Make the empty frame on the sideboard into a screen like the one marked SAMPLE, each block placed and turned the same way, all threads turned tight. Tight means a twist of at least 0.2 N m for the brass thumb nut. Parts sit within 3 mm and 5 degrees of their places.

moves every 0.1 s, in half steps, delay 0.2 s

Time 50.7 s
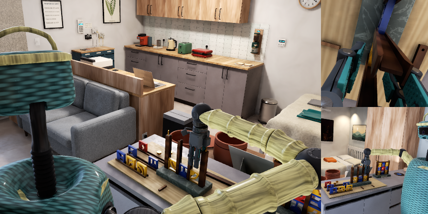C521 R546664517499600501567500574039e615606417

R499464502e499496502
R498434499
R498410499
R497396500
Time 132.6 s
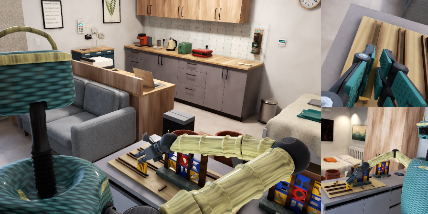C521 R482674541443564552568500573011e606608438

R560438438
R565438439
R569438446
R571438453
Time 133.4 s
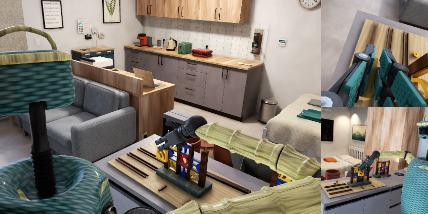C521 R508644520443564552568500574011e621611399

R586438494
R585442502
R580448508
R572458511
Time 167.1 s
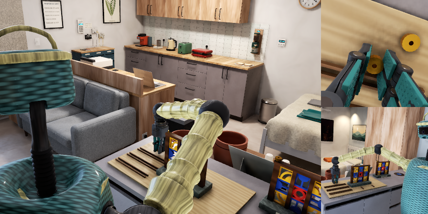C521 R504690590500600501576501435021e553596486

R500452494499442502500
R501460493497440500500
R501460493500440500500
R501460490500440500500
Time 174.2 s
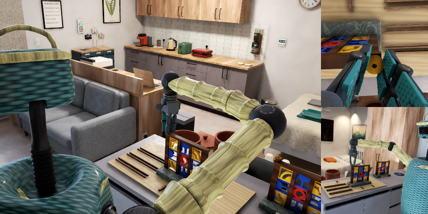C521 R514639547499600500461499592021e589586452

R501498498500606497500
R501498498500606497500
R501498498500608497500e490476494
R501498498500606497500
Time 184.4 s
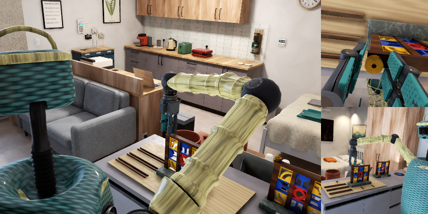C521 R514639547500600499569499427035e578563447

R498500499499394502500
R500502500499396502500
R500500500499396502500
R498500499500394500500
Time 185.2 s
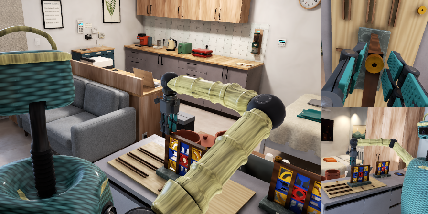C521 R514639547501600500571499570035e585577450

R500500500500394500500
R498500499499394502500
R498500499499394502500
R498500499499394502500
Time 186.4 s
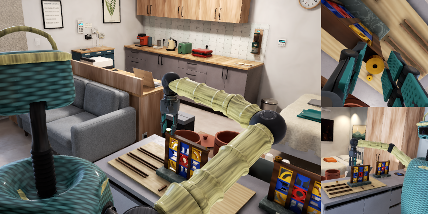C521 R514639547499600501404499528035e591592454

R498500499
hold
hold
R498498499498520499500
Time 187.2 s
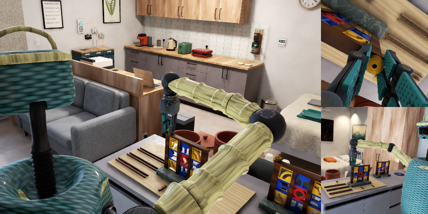C521 R514639547499600500417499555021e590591453

R500498500501606498500e494480495
R500498500500606497500
R500498500500606500500
R500498500501606498500
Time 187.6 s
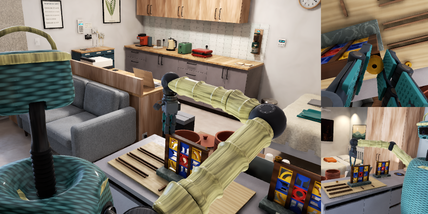C521 R514639547500600501481499598021e589586452

R501498498500604497500
R501498498500606497500
R500498500501606498500e491476495
R500498500501606498500
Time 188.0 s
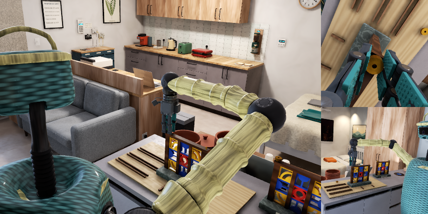C521 R514639547500600500557500582021e587580451

R500498500500606497500
R500498500500606497500
R500498500500604497500
R500498500500604497500
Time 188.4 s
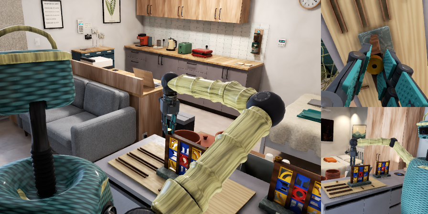C521 R514639547500600500599500517021e584575450

R500498500500606497500e482470493
R500498500500606497500
R500498500500606497500
R500498500500608497500
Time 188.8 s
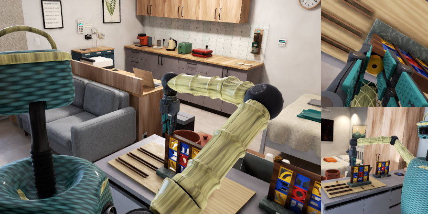C521 R514639547499600500581500442021e581568448

R498498499500610497500
R500498500500610497500
R500498500498586499500
R500498500498542499500
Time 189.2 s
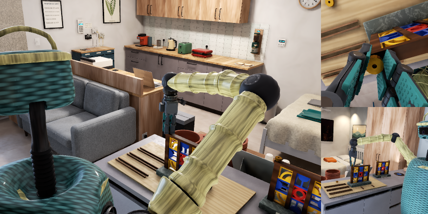C521 R514639547499600500513500401021e576560446

hold
hold
R500496500498500499514
hold
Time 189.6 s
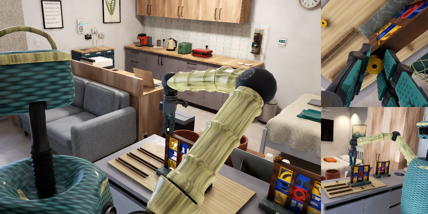C521 R514639547499600500484500401021e573556445

hold
R498500499
R498500499500492500500
R498500499500454500500
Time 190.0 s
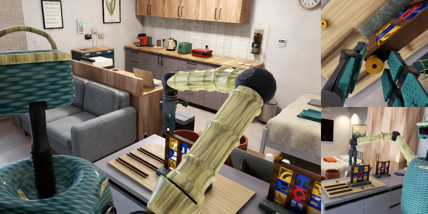C521 R514639547500600499484499401035e572555445

R498500499500412500500e528538510
R500502500499392502500
R502502501499390502500
R499500502500392500500
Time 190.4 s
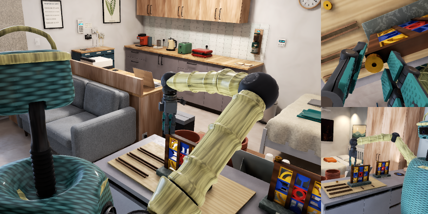C521 R513639547500600499528499404035e575559446

R497498500500394500500
R497498497499394502500
R498500499499394502500
R502502501499394502500
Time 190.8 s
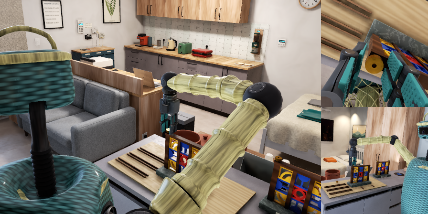C521 R514639547501600499589499454035e580567448

R500502500499394502500
R498500499500396500500e518534507
R498500499502396501500
R500500500499396502500
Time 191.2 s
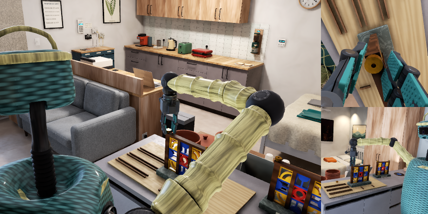C521 R514639547501600500595499532035e584574450

R498500499499394502500
R497500500500394500500
R498498499500396500500
R498498499499396502500
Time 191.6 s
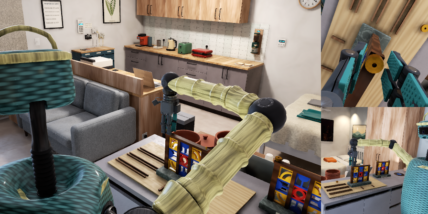C521 R514639547500600501544499590035e587580451

R500500500499394502500e509530508
R499500502500394500500
R497502500500396500500
R497500497500396500500
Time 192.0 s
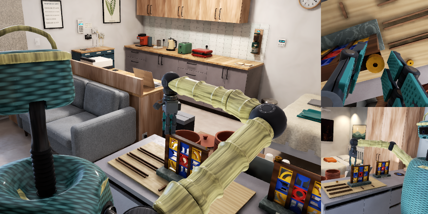C521 R514639547500600501466499594035e589586452

R498500499499394502500
R500498500499404502500
R500500500500444500500
R498500499500482500500
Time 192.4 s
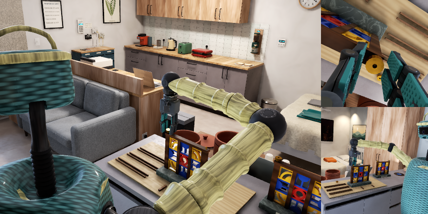C521 R514639547499600500410499543035e590590453

hold
R498498499500500500465
hold
hold
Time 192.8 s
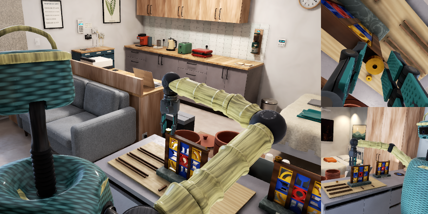C521 R514639547499600500404499528035e591592453

hold
R500500500500510497500
R500500500500548497500e497496500
R500500500500588500500
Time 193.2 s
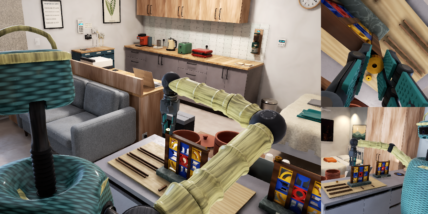C521 R514639547499600501404499529021e591592453

R500500500500604500500
R500500500501606498500
R500500500501606498500
R500500500500606497500
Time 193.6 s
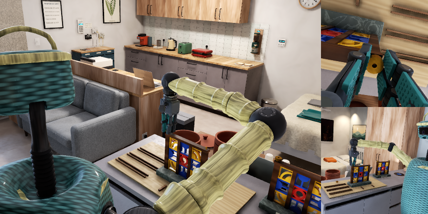C521 R514639547499600501440499580021e590589453

R500500500500606497500e493480496
R500500500501606498500
R500500500501604498500
R500500500501606498500
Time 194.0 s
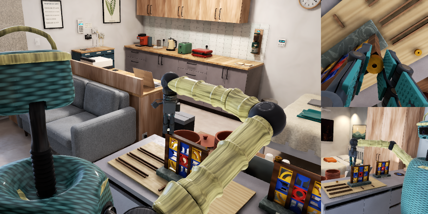C521 R513639547500600500515500599021e588584452

R500500500501606498500
R500500500500604497500
R500500500500604497500
R500500500500606497500e487472494
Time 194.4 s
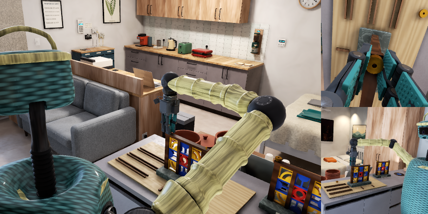C521 R513639547500600500581500559021e586578450

R500500500500606497500
R500500500500606497500
R500500500500606497500
R500500500500606497500
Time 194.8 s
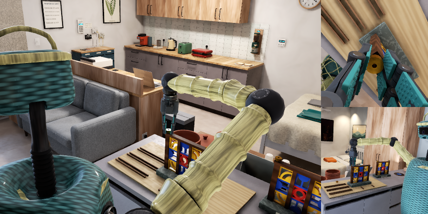C521 R513639547499600500599500484021e583572449

R500498500500604497500e481468494
R500498500498606496500
R500498500500610497500
R500498500500612497500
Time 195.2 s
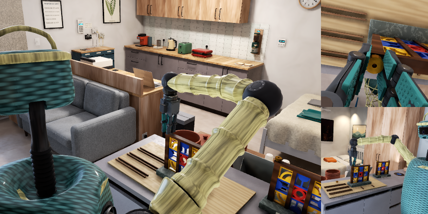C521 R513639547499600500557500418021e580565447

R500498500498598499500
R500498500498554499500
R500498500498518499500
hold
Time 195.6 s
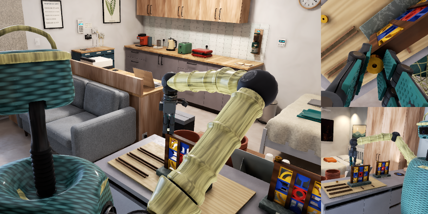C521 R513639547499600500487500401021e574557445

hold
R500498500500498500514
hold
hold
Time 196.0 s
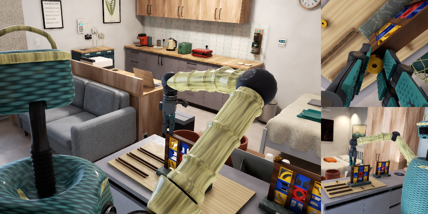C521 R513639547499600500484500401021e573556445

R498500499498500499500
R497500500498486499500
R497500500500444500500
R498500499500408500500
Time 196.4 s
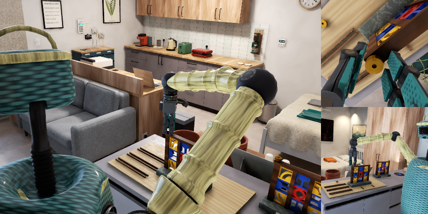C521 R514639547500600499485499401035e573556445

R501500498499392502500e531546510
R500500500499390502500
R500500500500392500500
R497500500500394500500
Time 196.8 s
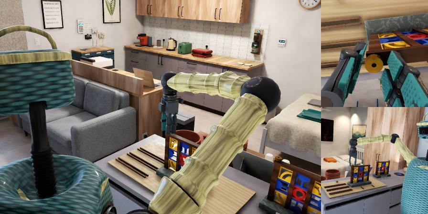C521 R514639547500600499551499414035e577562447

R497500500499394502500
R500500500499394502500
R500500500500396503500
R498500499499396502500
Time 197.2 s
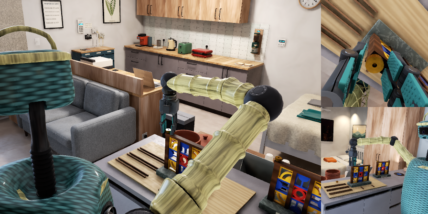C521 R513639547501600499597499477035e582570449

R498500499500394500500
R497500500500394500500e515534507
R500500500499394502500
R500500500499396502500
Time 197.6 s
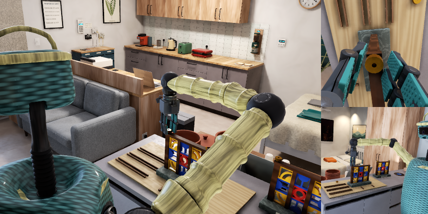C521 R514639547501600500585499553035e585576450

R500500500500396500500
R498500499500396500500
R498500499499394502500
R498498499499394502500
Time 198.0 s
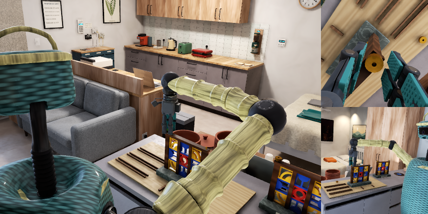C521 R514639547501600501522499598035e588582451

R498500499500396500500
R497500500500396500500e508530509
R497500500500394500500
R500502500499394502500
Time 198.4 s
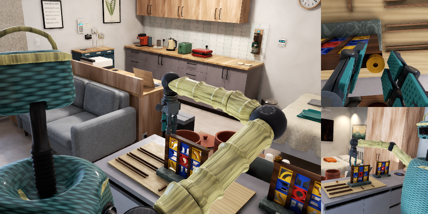C521 R514639547500600501446499584035e589587452

R500500500499410502500
R500498500500452500500
hold
hold
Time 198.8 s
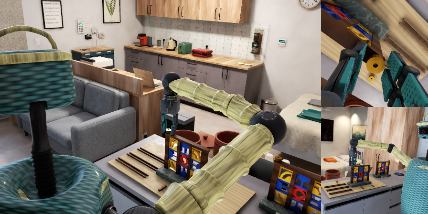C521 R514639547499600500405499530035e591592454

R498500499500500500465
hold
hold
hold
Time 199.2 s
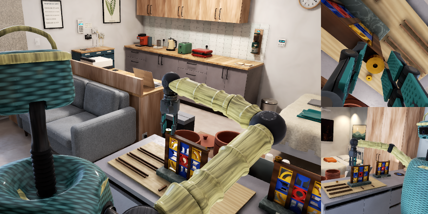C521 R514639547499600501404499528032e591593454

hold
hold
R500498500498518499500
R500498500498558499500
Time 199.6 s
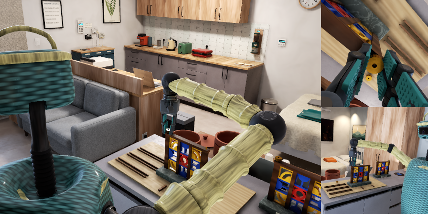C521 R514639547499600501404499528021e591593454

R500498500501592498500
R501498498501604498500
R501498498501606498500e494480495
R500498500500606497500
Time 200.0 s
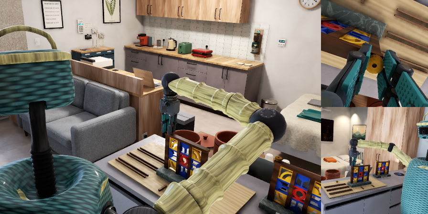C521 R514639547499600501428499569021e590590453

R500498500501606498500
R500498500501606498500
R500498500501606498500
R500498500501606498500e493480496
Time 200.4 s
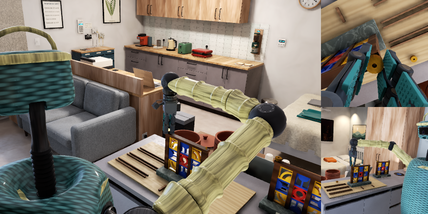C521 R514639547500600501498499600021e589585452

R500498500501606498500
R500498500501606498500
R500498500500606497500
R500498500500606497500
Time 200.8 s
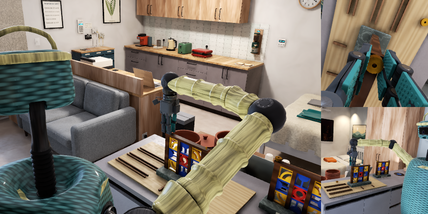C521 R514639547500600500570500571021e587581451

R500498500500606497500
R500498500501604498500
R500498500500606497500
R498498499500606497500
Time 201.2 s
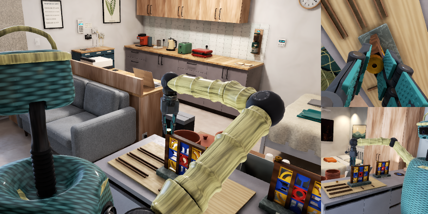C521 R514639547500600500600500499021e584574450

R498498499500606497500e482470493
R498498499500606497500
R498498499500608497500
R498498499500610497500
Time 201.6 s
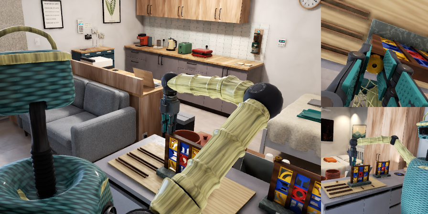C521 R514639547500600500569500428021e581567448

R498498499498610499500
R498498499498590499500
R498498499498546499500
hold
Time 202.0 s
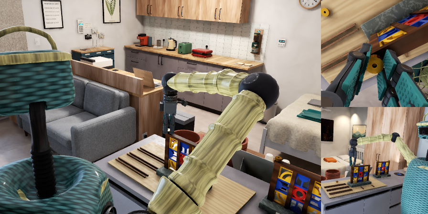C521 R514639547499600500496500400021e575559446

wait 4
R497496497
hold
hold
R497496497500500500514
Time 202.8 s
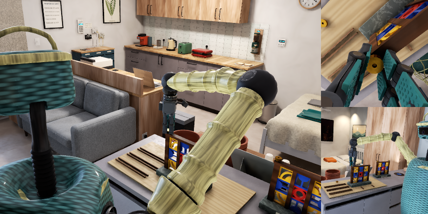C521 R513639547499600500484500401021e573557445

hold
hold
hold
R499502502500480500500
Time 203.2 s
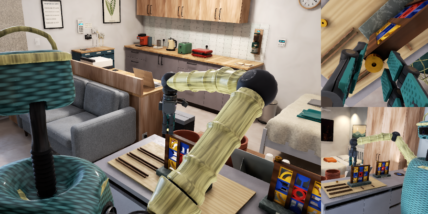C521 R513639547499600500484500401035e573557445

R499502502500436500500
R500500500500402500500
R501500498499390502500e529544512
R500500500499390502500
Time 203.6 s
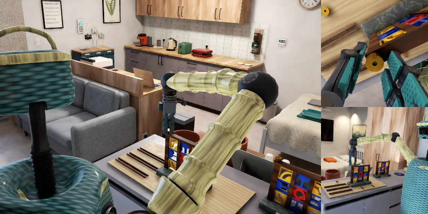C521 R513639547500600500516500401035e575559446

R500500500500392500500
R498500499500394500500
R498500499500394500500
R500500500499396502500
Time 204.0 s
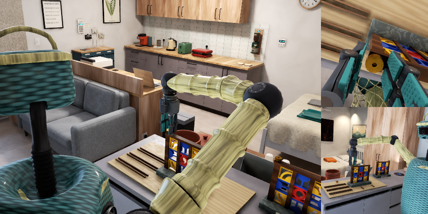C521 R513639547501600500583499444035e580567448

R500500500499396502500e518536510
R499500502500394500500
R498500499500394500500
R498498499499394502500
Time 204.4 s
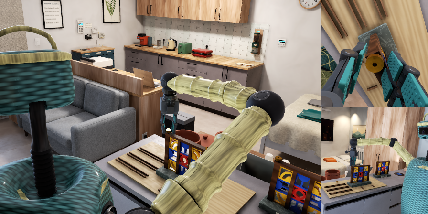C521 R514639547501600500598499520035e584574450

R498500499499396502500
R500500500500394500500
R500500500500394500500
R498500499499398502500e509530508
